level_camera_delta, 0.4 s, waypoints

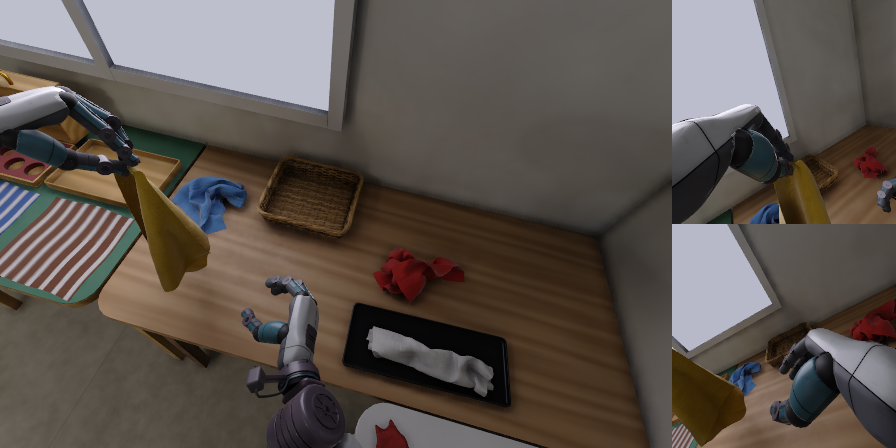R -101 618 248, -70 49 52, 58 -3 81, 50, tips 21 23 153, 30 93 155, 6 93 154. L -303 374 369, 55 82 16, -47 46 -75, 0, tips 22 -48 154, 31 -66 156, 6 -63 155. Base. Camera 777, 6 81 58, 100 -7 0

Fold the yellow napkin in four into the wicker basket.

R501499500500504506501t500500500i500501500m500500500 L509496501500499498500t501482494i499513495m500505497 B500500500
